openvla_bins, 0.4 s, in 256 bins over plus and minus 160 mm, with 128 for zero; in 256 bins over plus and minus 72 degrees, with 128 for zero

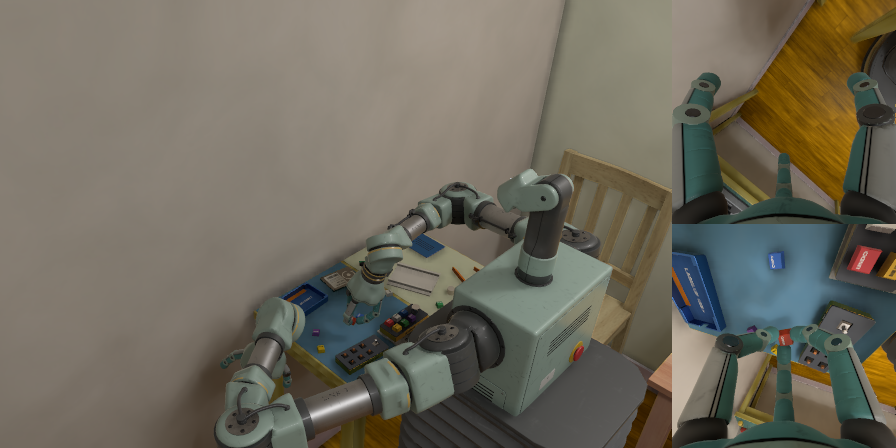R 43 235 1691, -29 74 60, 37 67 -64, 15, tips 0 -15 147, 14 8 146, -12 7 146. L -181 354 1446, -31 71 63, 88 -4 48, 142, tips 0 82 147, 71 -41 147, -71 -41 147. Base. Camera 1211, 2 -83 -56

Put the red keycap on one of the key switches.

115 164 92 118 171 133 0 128 128 128 128 128 128 128 128 128 128 128 128 128 128 128 255 128 128 128 128 128 128 128 128 128 128 128 128
